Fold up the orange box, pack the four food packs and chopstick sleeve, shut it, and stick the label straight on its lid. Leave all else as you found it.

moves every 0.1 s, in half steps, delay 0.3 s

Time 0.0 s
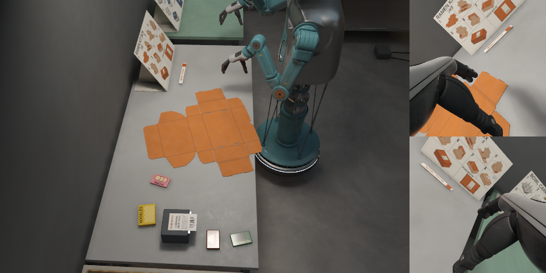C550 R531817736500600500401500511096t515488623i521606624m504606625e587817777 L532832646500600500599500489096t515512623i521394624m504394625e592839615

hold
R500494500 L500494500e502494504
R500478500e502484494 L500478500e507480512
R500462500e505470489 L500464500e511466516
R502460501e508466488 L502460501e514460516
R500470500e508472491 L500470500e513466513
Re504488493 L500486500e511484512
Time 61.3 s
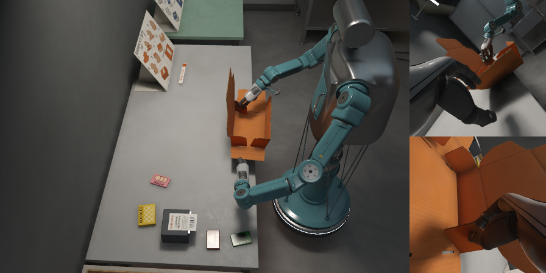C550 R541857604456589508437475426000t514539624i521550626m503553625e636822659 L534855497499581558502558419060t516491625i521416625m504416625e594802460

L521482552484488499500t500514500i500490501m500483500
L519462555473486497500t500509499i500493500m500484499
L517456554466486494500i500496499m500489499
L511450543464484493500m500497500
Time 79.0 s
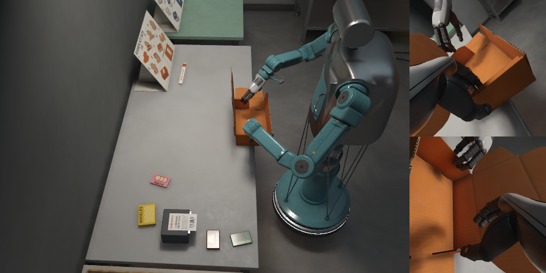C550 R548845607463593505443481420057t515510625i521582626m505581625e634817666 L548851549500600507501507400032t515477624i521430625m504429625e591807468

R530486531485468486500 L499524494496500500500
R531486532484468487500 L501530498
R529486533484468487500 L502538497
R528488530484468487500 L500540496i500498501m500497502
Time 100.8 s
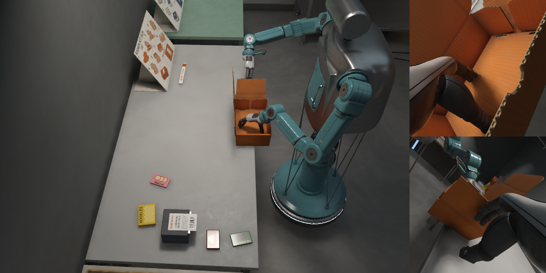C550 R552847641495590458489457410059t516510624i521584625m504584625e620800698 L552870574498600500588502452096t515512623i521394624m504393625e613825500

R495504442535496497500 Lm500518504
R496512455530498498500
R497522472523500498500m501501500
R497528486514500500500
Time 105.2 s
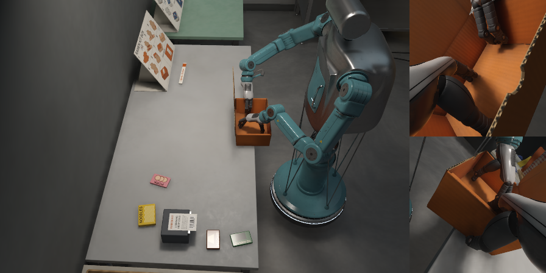C550 R550867614499600493494493400033t515533624i521580625m504581625e605808681 L552869574498600500588502452096t516509623i521394624m504393625e612825500

Rt500503500i500499500 Lm499518503
Rt500503500i500499500
Rt500503500
Rt500500499i500498500
R499504502t502515494i500488499m500493499
Rt503528486i499478496m500488498
Rt505534481i499473494m500485497
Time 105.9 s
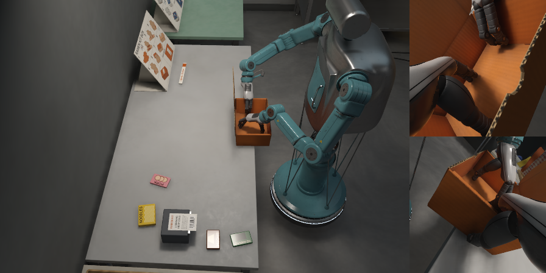C550 R550868614499600493494493400029t515538625i521581625m505582625e605808681 L552869574498600500588502452096t515509623i521394624m504394625e612825500

hold
Rt505533482i499476494 Lm500518503
Rt505532482m500491498
Rt504531483
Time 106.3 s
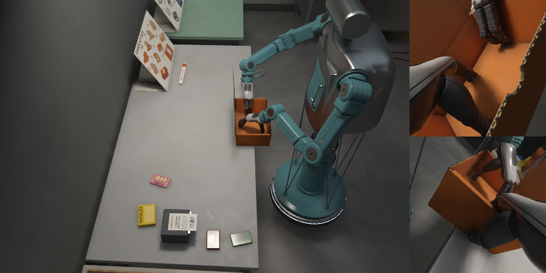C550 R550868614499600493494493400022t515541623i521577625m504578625e605808681 L552869574498600500588502452096t515509623i521394624m504394625e612825500

Rt503526485i500484496m500495499
Ri500484495 Lt501498501m501515503
Ri500483495m500494498
hold
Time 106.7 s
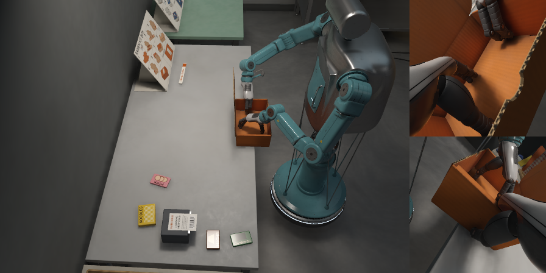C550 R550869615500600494494494400004t516550621i520567624m504569623e606808681 L552869574497600500588502453096t515509623i521394624m503396625e613825500

Lt501499500m502514503
hold
Lt501499500
Lt501499500
Lm501513503
hold
hold
Rt503525486m500494498 Lm501512503
hold
hold
hold
Lm502511503
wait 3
Lm501510503
hold
Rt502525486m500493497
hold
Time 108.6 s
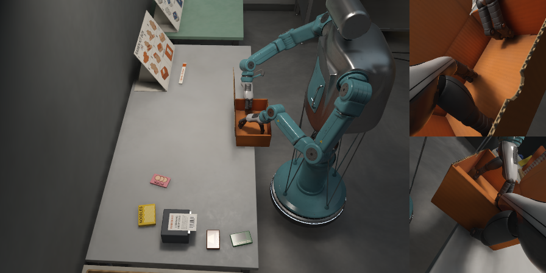C550 R550868615500600494494494400004t516549621i521567624m504568623e606808681 L552869574497600499588502453096t516508623i521394624m504395625e613825500

Lm501510503
Lm501509503
hold
hold
hold
hold
Lm501508503
hold
Rt502524486
Lm501508502
hold
hold
hold
Lt500499500m501508503
Rt501523487m501492496
Lm501507503
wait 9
Lm501507504
hold
hold
R498500496t500515493i500489497m500495498 L502520497495500492500
R498500499500500500500t500504498i500497499m500499499 L496508500499500497500
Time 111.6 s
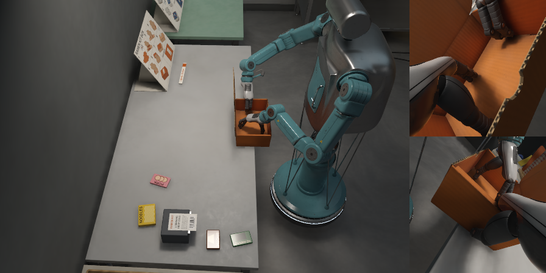C550 R550868615500600494494494400004t516549622i521567624m505568623e606808681 L552869574498600499588502453096t516508623i521394624m504394625e613825500

R500500500t500499500i499500500m500499500 L487500501499502497500m500506502
R497500501t500501500i500499500m500499500 L477494502m500504500
R484502502t500501500i500499500m500499500 L467496500t500502501m500501499
R471500500 L461496501t499504500m500497498
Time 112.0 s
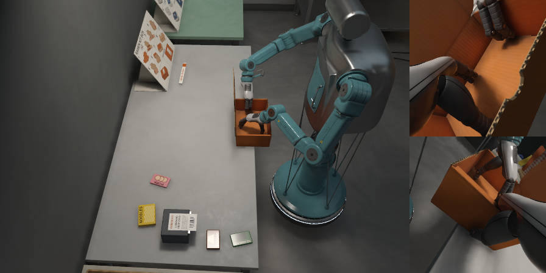C550 R550868615500600494494494400005t516548622i521568624m505569623e606808682 L552869574496600500588504453096t516508622i521394624m505397628e613825500

R465500499t500502499 L460500500m499494498
R467500500i500498499 L461500501t500502500m499494498
R480502501t500503498m500498499 L476500501m499495498
R493500500i500497499
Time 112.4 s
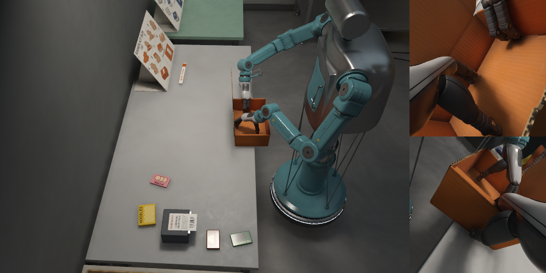C550 R546868615500600494494494400007t516547623i521568624m505569623e604808680 L545868574497600499588502453096t515510623i521394624m505399627e609824502

Rt500504499 Lm500498499
R500500500t499494502i500502501m499503502 Lm500498500
Rt500499500i500499501m499502502 Lm500499500
Rt501505497i500496499m499500501 Lm500500501
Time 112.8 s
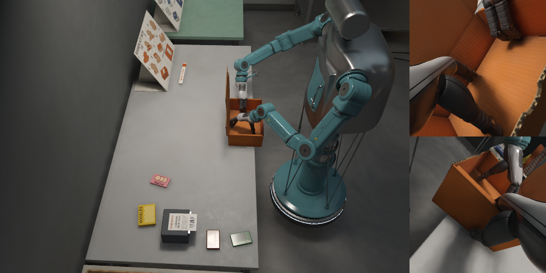C550 R543868616500600494494494400007t516547622i521568624m505569623e601808678 L541868575498600499588502453096t515512623i521394624m504394625e606823504

Rt500487502i500493501m500492501
R502502501t500484503i500493501 Lm500501500
Rt499483503i500493501
Rt500493500i500496500m500498500
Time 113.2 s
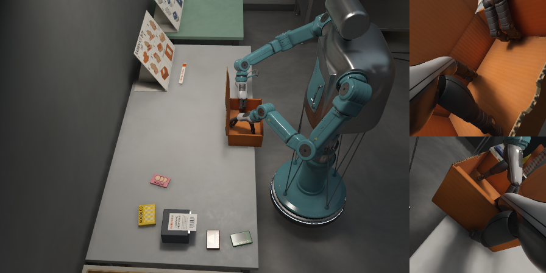C550 R543868616500600494494494400008t516546622i521568624m504570624e601808678 L541868574498600499588502453096t515512623i521394624m504393625e606823503

Rt500499500
hold
Ri500500499
hold
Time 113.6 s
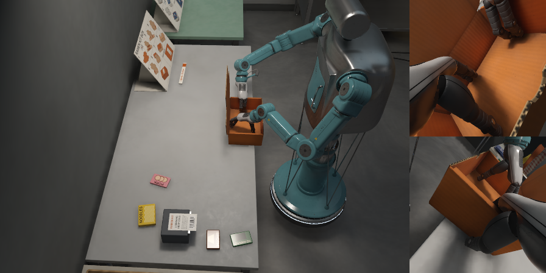C550 R543868616500600494494494400018t515529625i521561626m504563625e601808678 L541868574498600499588502453096t515512623i521394624m504394625e606823503

B501500500
Ri500501500 B503500500
B505500500
Ri500501500 L500502500 B507500500
B508500500
B508500500
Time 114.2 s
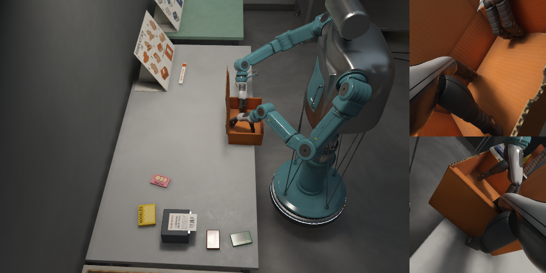C550 R543868616499600494494494400017t515531625i521561625m504563625e601808678 L541868574498600499588502453096t515512623i521394624m504394625e605823503

B509500500
B510500500
B510500500
B510500500
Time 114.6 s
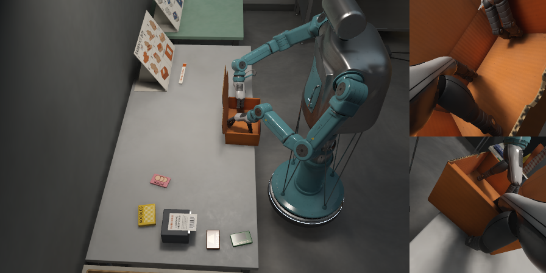C550 R539868616500600494494494400017t515530625i521562625m504563625e597808678 L538868575498600499588502453096t515512623i521394624m504394625e602823504

B509500500
B509500500
B508500500
B508500500
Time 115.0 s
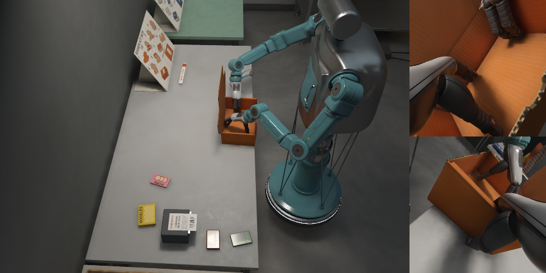C550 R535868616500600494494494400017t515530625i521562625m504563625e593808678 L533868575498600499588502453096t515512623i521394624m504394625e598823504

B506500500
B505500500
hold
B502500500
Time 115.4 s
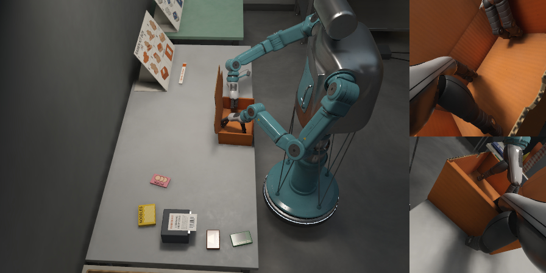C550 R531868616500600494494494400017t515530625i521562625m504563625e589808678 L529868575498600499588502453096t515512623i521394624m504394625e594823504

hold
B502500500
B503500500
B505500500
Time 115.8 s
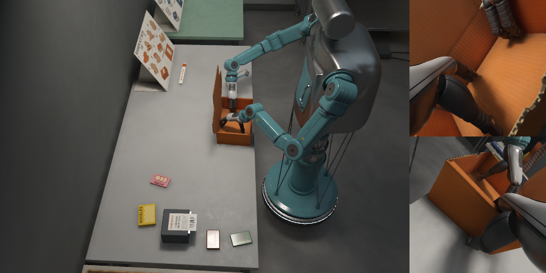C550 R529868616500600494494494400017t515530625i521562625m504563625e588808678 L528868575498600499588502453096t515512623i521394624m504394625e592823504

B506500500
R500500500 B507500500
B509500500
B510500501
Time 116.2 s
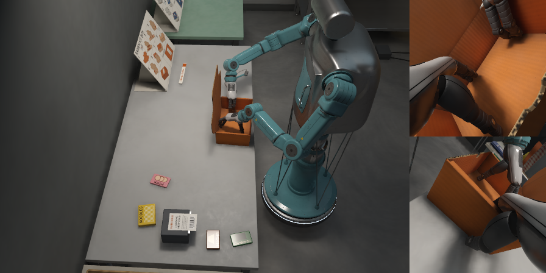C550 R528868616499600494494494400017t515530625i521562625m504563625e586808678 L526868575498600499588502453096t515512623i521394624m504394625e591823504

B510500501
B510500500
B510500499
B509500500
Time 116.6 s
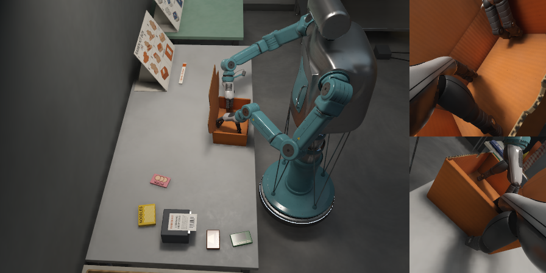C550 R524868616500600494494494400017t515530625i521562625m504563625e583808678 L523868575498600499588502453096t515512623i521394624m504394625e587823504

B509500500
B508500500
B507500500
B506500500
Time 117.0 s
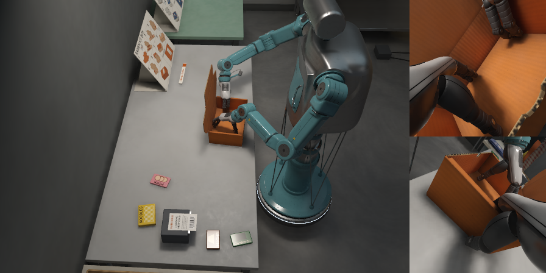C550 R520868616500600494494494400017t515530625i521562625m504563625e578808678 L518868575498600499588502453096t515512623i521394624m504394625e583823504

B505500500
hold
B501500500
hold
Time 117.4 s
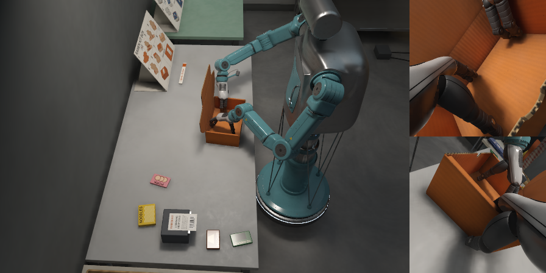C550 R517868616500600494494494400017t515530625i521562625m504563625e575808679 L515868575498600499588502453096t515512623i521394624m504394625e580823504

B502500500
B504500500
B506500500
B507500500
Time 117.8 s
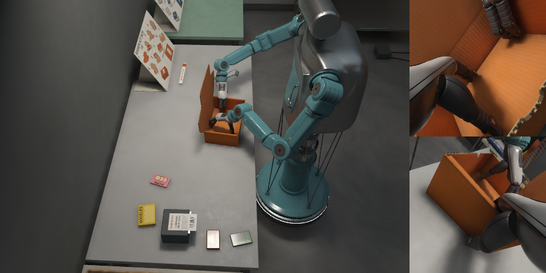C550 R516868616500600494494494400017t515530625i521562625m504563625e574808679 L514868575498600499588502453096t515512623i521394624m504394625e579823504

B508500500
B509500500
B509500500
B509500500
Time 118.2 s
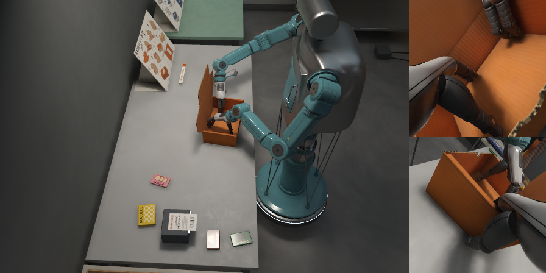C550 R514868616500600494494494400017t515530625i521562625m504563625e572808679 L512868575498600499588502453096t515512623i521394624m504394625e577823504

B510500500
B510500500
B510500500
B509500501
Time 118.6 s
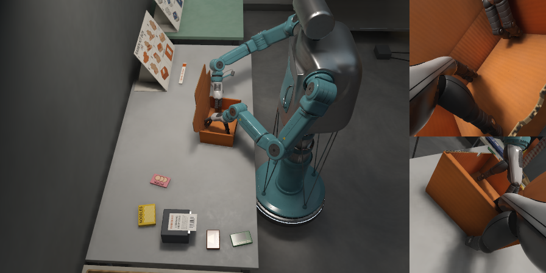C550 R510868617500600494494494400017t515530625i521562625m504563625e568808679 L508868575498600499588502453096t515512623i521394624m504394625e573823504

B508500501
B507500500
B505500499
B504500500
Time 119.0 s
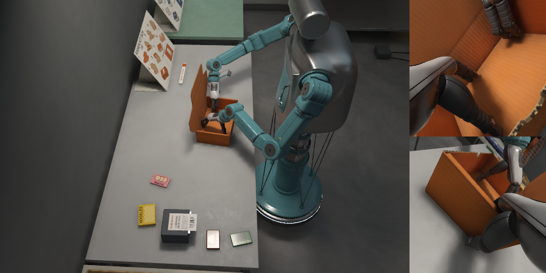C550 R505868617500600494494494400017t515530625i521562625m504563625e564808679 L504868575498600499588502453096t515512623i521394624m504394625e568823504

hold
B501500500
B502500500
B505500500
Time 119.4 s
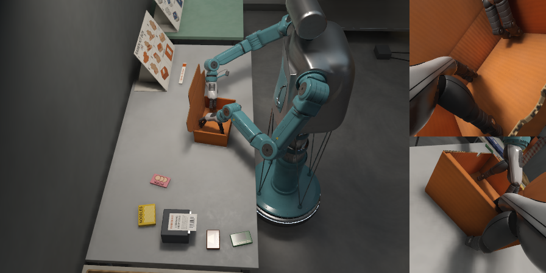C550 R503868617500600494494494400017t515530625i521562625m504563625e561808679 L501868575498600499588502453096t515512623i521394624m504394625e566823505

B507500500
B507500500
B505500500
hold
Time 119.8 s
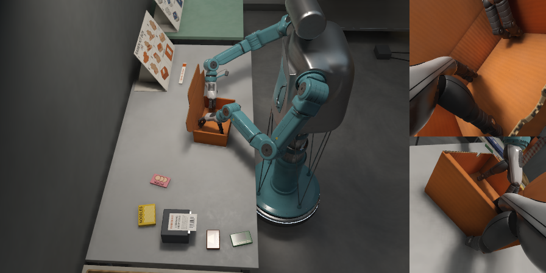C550 R502868617499600494494494400017t515530625i521562625m504563625e560808679 L500868575498600499588502453096t515512623i521394624m504394625e565823505

hold
hold
Rt500495499i500506500m500505500 L512472496
Rt500493499i500508500m500508500 L523442494500502500500
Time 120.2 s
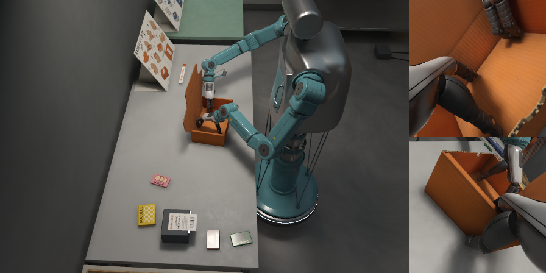C550 R500868617500600494494494400017t515530625i521562625m504563625e558808679 L498868576498600499588502453096t515512623i521394624m504394625e563823505

Rt500494500 L524414492501506498500
L515404491500508496500
Rm500501500 L509410494500510496500
R500496500 L508428495499508497500
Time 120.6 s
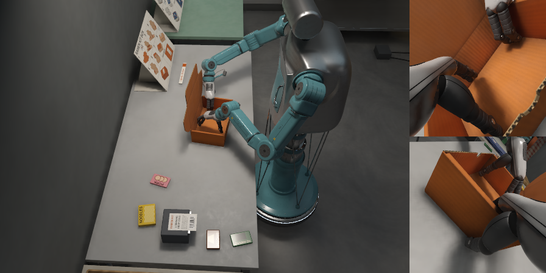C550 R500868617500600494494494400025t515527624i521567625m504567625e558808679 L500863575497600500588502452096t515512623i521394624m504394625e563822503

R500478500 L505458496
R500458500
R500444500
R504438500
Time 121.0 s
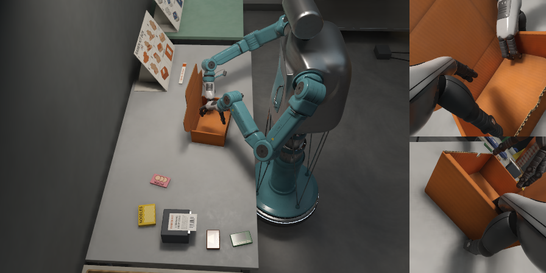C550 R500868617500600494494494400032t515524625i521570625m504571625e558808679 L503845574499600500585501447096t515512623i521394624m504394625e558819500

R516430501500502500500
R529426502501504498500
R533442512504514498500
R525466521508524498500
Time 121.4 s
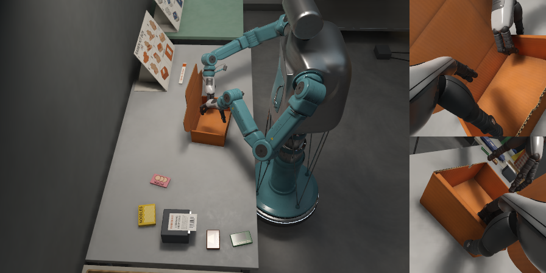C550 R500858617499600494494494400032t515524625i521570625m504571625e557804683 L503843573500600500585500447096t515512623i521394624m504394625e558818500

R515494521508524498500
R508512517506518499500
R503522509503510499500
R502526504
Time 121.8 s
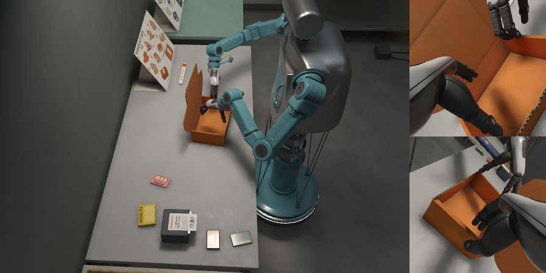C550 R506846619499600498484497401032t515524625i521570625m504571625e561800690 L503843573500600500585500447096t515512623i521394624m504394625e558818500

R501530503
R501538506i500501501
R502540508i500502502
Ri500504502
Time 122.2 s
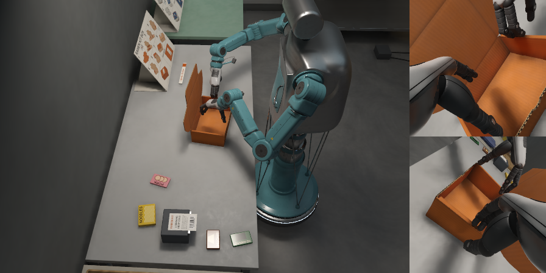C550 R507848621499600500475499403031t515524625i521569625m504570625e564800692 L503843573500600500585500447096t515512623i521394624m504394625e558818500

Rm500504502
Ri499506503
Ri499506503m500505503
Ri499507503
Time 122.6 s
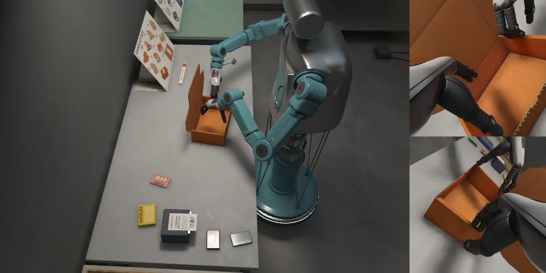C550 R507849621498600497476497403029t515524625i521567624m504568624e565801692 L504843573499600500585501447096t515512623i521394624m504394625e558818500

Ri499507502m500505502
Ri499508502
hold
Ri499508502m499505502 L492500502
Ri499509502 L491500503
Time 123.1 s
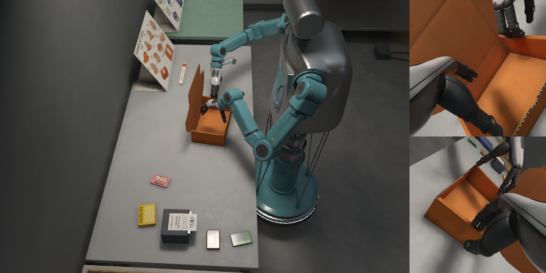C550 R507849621498600496476496403030t515524625i521568625m504569625e565801692 L504843573499600500585501447096t515512623i521394624m504394625e558818500

hold
Ri499509502m500505502
Ri499510502
Rm500505502
R500536507 L496496500
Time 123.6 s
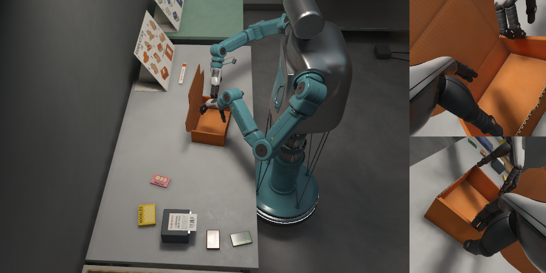C550 R507849621499600496476496403031t515524625i521569625m504570625e565801692 L503843573499600500585501447096t515512623i521394624m504394625e557818501

R501524506506500499500m500505502 L496478500
R502510501503500499500i499510502 L496460500
R501494498 L497454501
R500478496502500501500 L499460502
R500464496i501495499m500501500 L500476500
R500462500500500500500i501492498m500497499
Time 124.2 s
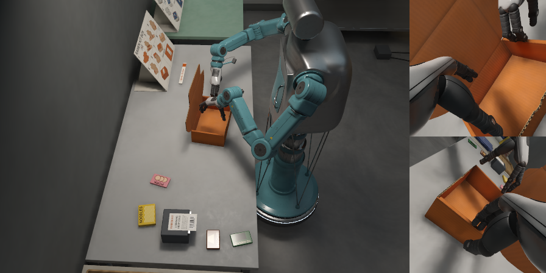C550 R507848621499600496476495403033t515524625i520572626m504572626e565801693 L503838573499600500585500447096t515512623i521394624m504394625e555817501

R500478500m500496498
hold
R500500500
hold
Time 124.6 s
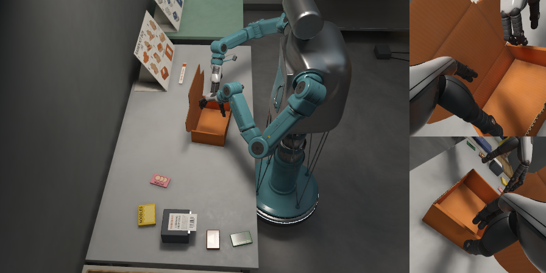C550 R507842621498600496476496403035t515524625i521573626m504574627e564799694 L503833573499600500585500447096t515512623i521394624m504394625e553816502

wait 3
L503500499
hold
L503500499
hold
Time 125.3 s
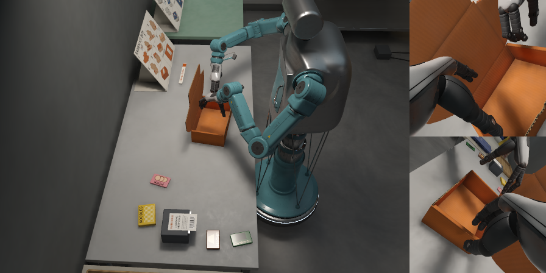C550 R507841621498600496476496403032t515524625i521571625m504571625e564798694 L503833573500600500585500447096t515512623i521394624m504394625e553816502

hold
hold
B500504498
B500513492
B499525484
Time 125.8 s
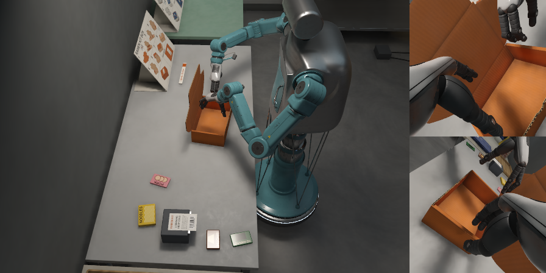C550 R507841621498600496476496403032t515524625i521571625m504571625e564798694 L503833573500600500585500447096t515512623i521394624m504394625e553816502

B499537477
B499547471
B499555466
B499560462
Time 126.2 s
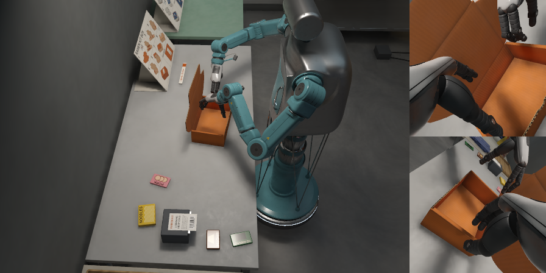C550 R508842618498600496473496404032t515524625i521571625m504571625e567798689 L503833571500600500583500445096t515512623i521394624m504394625e551816498

B499563460
B499562461
B499559463
B499554466
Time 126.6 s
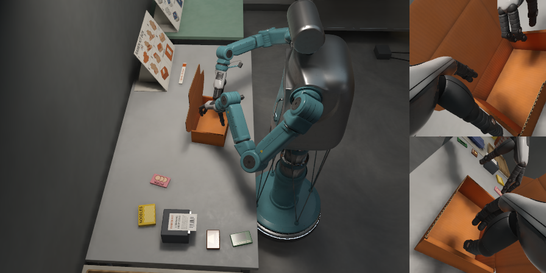C550 R512841605498600496464496407032t515524625i521571625m504571625e577798670 L502833558500600500577500437096t515512623i521394624m504394625e542816481

B498546471
B499536477
B499524484
B499512492
